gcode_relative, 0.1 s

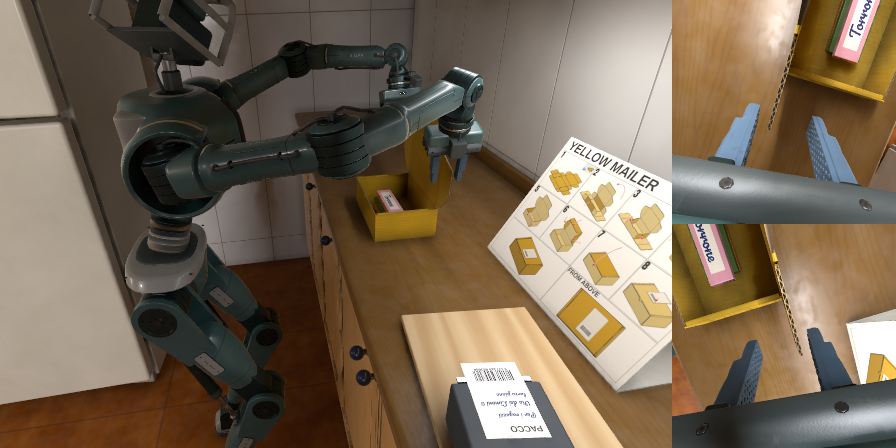R 597 -145 187, 6 27 -96, 100 -8 4, 44. L 600 191 186, 5 -26 -96, -100 -7 -3, 46. Base. Camera 230 -961 552, 13 86 -49, 99 -16 -2

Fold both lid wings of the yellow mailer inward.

T1 G91 G1 X-0.1 Y0.7 Z-0.2
